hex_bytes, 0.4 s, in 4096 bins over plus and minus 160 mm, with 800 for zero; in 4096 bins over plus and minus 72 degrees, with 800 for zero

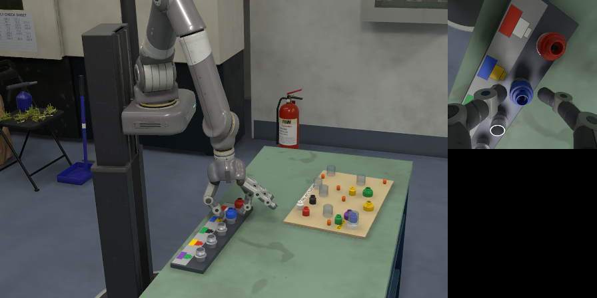R -5 844 1617, 8 100 1, 99 -8 9, 42, tips 0 -34 176, 30 125 157, 0 32 178, -30 125 157. Base. Camera 1718, -1 37 93, 100 3 0

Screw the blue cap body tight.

8068018018038394E0CDA80085780180080080080079F809800800800800800800
